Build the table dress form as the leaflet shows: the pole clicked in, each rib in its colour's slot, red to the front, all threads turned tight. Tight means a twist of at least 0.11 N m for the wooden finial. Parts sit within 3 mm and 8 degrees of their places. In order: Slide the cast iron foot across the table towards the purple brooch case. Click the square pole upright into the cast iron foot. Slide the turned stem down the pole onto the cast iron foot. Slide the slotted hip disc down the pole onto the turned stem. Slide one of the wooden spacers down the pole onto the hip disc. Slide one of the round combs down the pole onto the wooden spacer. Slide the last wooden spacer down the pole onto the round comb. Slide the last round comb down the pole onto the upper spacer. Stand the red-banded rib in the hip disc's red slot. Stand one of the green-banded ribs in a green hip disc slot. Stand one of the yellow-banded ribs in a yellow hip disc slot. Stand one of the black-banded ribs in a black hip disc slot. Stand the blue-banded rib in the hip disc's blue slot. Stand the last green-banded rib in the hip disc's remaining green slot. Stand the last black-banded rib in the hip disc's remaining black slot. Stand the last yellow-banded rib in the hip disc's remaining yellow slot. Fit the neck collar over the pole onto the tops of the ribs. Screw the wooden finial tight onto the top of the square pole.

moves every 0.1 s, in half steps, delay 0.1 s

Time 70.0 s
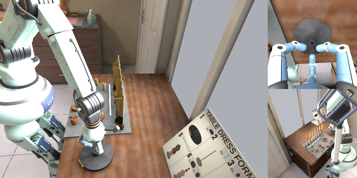C537 R468657353500600500455500411027t500475633i517510633m483510633e429524386

R506500522t500504499i496498498m504498498 B496488501
R507500526t500504500i500500499m501500500 B496487501
R507500526t500503499i497498498m503498498 B496487501
R507500526t500502500i502501501m498501501 B496486501
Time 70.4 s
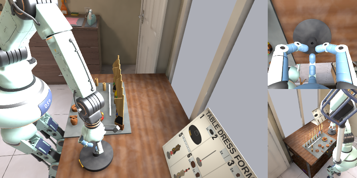C537 R468657353500600500455500410020t500481632i515509632m485509632e428523383

R507500528 B495485501
R509500528i502501501 B495485501
R507500528500502500500 B495485501
R508500530 B495484501
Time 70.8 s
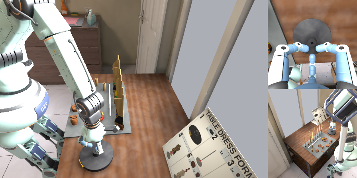C537 R467657353500600500455500411022t500481632i516510633m484510633e427523380

R508500530 B495484501
R508500530 B495484501
R510500533 B495484501
R508500530 B495484501
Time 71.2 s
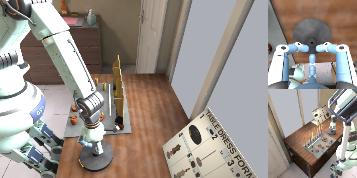C537 R467657352500600500455500411022t500481632i517510633m484510633e426522377

R508500530 B495484502
R508500530 B495484502
R508500532500502500500 B495483501
R508500532 B495483501
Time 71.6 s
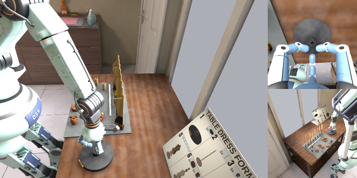C537 R467657353500600500455500410022t500481632i517510633m484510633e426522374

R508500530 B495484501
R509500528 B495485501
R508500530 B495485501
R509500528 B495485501
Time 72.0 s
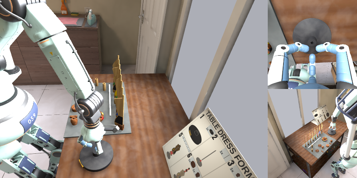C537 R467657352500600500455500411022t500481632i517510633m484510633e425521371

R509500526 B496485501
R509500526 B496485501
R509500526 B496486502
R507500526 B496487502
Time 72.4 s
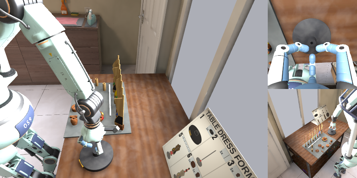C537 R468657352500600500455500410022t500481632i517510633m484510633e424521367

R506500524500502498500 B496488501
R506500524 B496488500
R506500522 B496489501
R504500519 B497490501
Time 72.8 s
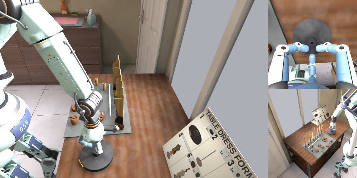C537 R467657352500600500455500411022t500481632i517510633m484510633e423521365

R504500521 B497490501
R505500517 B497491500
R506500513 B497492500
R503500515 B498492501
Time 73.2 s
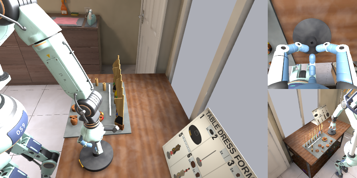C537 R467657352500600500455500411022t500481632i517510633m484510633e422521363

R504500513 B498493501
R504500511 B498494501
R502500509 B499495500
R500500508 B499496500
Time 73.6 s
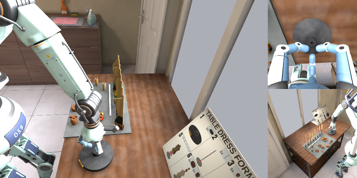C537 R467657352500600500455500411022t500481632i517510633m484510633e422521362

R503500507
B499499500
hold
hold
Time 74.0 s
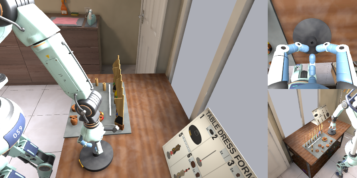C537 R467657352500600500455500411022t500481632i517510633m484510633e421521361

hold
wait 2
R500498500
Re487506502
R502498500e479512504
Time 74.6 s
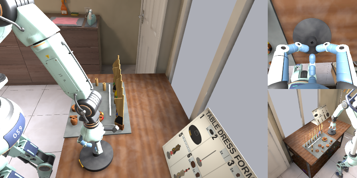C537 R467657352500600500455500411022t500481632i517510633m484510633e421521362

Re473520505
Re468516506
R500498500e468520506
Re470522506
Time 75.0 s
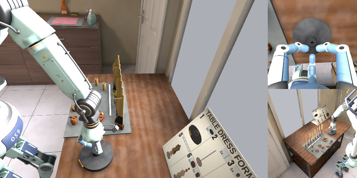C537 R467657352500600500455500411022t500481632i517510633m484510633e414526363

Re473524505
R500498500e475522505
R500502500e479522504
Re483518503
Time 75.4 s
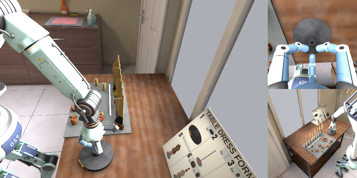C537 R467657352501600500455500411022t500481632i517510633m484510633e410530363

Re487514502
R500502500
Re498506502
hold
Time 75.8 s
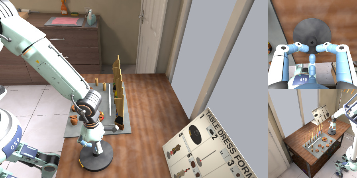C537 R467657352501600500455500411022t500481632i517510633m484510633e407533364

hold
hold
hold
R493500537499476496500
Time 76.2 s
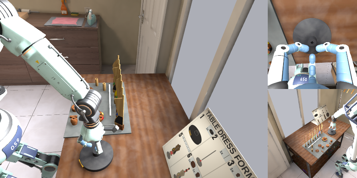C537 R467657352500600500455500411022t500481632i517510633m484510633e407533364

R485500577500454492500
R479500596498442489500
R480500602498438489500
R479500604498438489500
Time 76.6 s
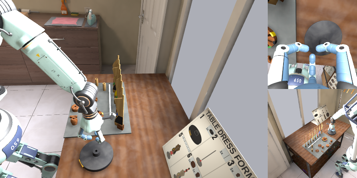C537 R464657369507600499489500401022t500481632i517510633m484510633e402529372

R477500604496436489500
R478500602494436489500
R479500604494436489500
R479502604494438489500
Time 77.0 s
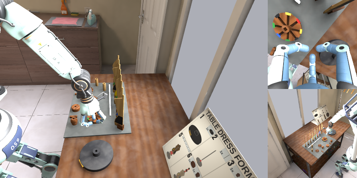C537 R460657391515599500536495407022t500481632i517510633m483510633e398526380

R479502604492438488500
R484502603490438488500
R491504596490442490500
R502508574491454492500
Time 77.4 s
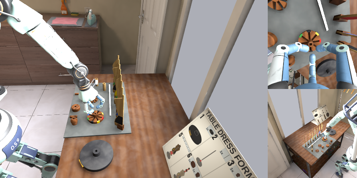C537 R456657414523597502574484434022t500481632i517510633m483510633e396527389

R511510555493464493500
R522512553493464493500
R530516565490458490500
R537522581486448489500
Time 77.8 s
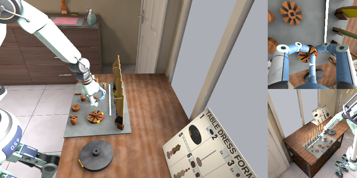C537 R460659428528596503589475461022t500481632i517510633m483510633e400532396

R539522589482444486500
R540522587482444486500
R536518576486450489500
R522512545491470492500
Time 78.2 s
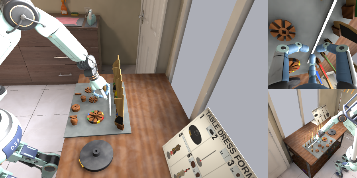C537 R467664444535594503594466498022t500481632i517510633m483510633e404539405

hold
hold
hold
R511512498501500504500
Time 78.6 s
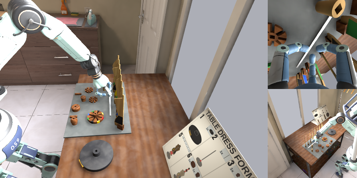C537 R470665450537593504592463512022t500481632i517510633m483510633e405542408

R519526498501500506500
R517528497499500504500
R510522500500500502500
R508518502
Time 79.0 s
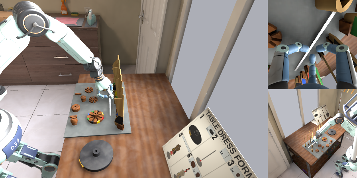C537 R473669450534594504593465512022t500481632i517510633m483510633e408545409

R508518502
R504512501
hold
Rt500499501
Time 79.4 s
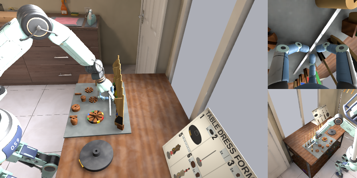C537 R474672450534594505593466512022t500482632i516509632m483510633e410548410

hold
hold
R502504500
R502506500
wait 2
Rt500498501
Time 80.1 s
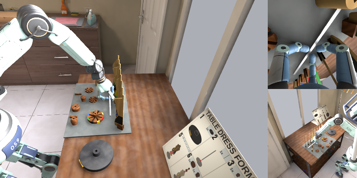C537 R474672450534594505593466512022t500482632i516509632m483510633e410548410

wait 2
Rt500504501i496498500m504497500
hold
Rt500505500i496498500m505497500
Rt500505500i496498500m505498500
Rt500505500i496498500m505498500
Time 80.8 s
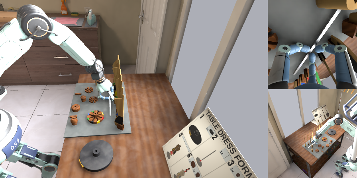C537 R473673450533594505593466512013t500485633i513507633m488507633e410548410

Rt500504500i496498500m504498500
Rt500499500i496497500m504497500
Ri496497500m504497500
Ri496497500m504497500
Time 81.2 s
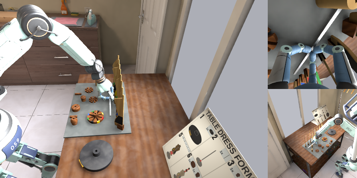C537 R474673450534594505593466512006t500487633i509505633m492505632e410548410

Ri496498500m504497500
R500506500t500503499i498499499m502499499
Rt500505497i496498496m504498496
hold
Ri495498497
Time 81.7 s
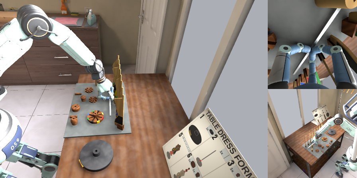C537 R474672450534594505593466512004t500486633i507504632m493504632e410548410

Rt500504498
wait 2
R500498500
R500490500
R500484500m505498498
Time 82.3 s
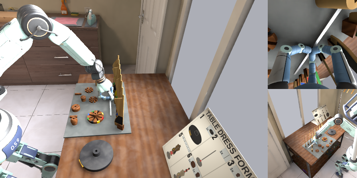C537 R474672450534594505593466512001t500489631i506502632m493503632e410547409

R498480500t500502499i495499497m506498497
R490466498t500503498i494498496m507497496
R480450498t500503502i497500501m503499501
R474440497
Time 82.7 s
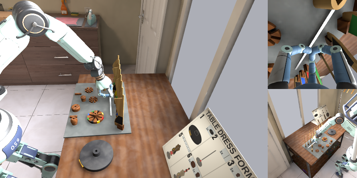C537 R472666449534594505593466512000t500490631i507502632m493503632e408544408

R474444495t500504501
R484464497t500501499i497500498m503499498
Rt500503497i494498496m506497496
Rt500503497i494497496
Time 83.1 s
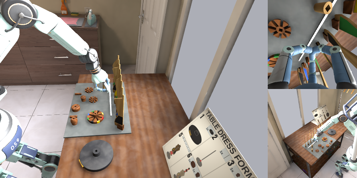C537 R468656449534594505593466512000t500491633i507503634m493503634e401536404

hold
hold
R502506500t500501499i497500497m503499497
R506514499t500495499i504503498m496503498
R508520500t500490501i509506499m491506499
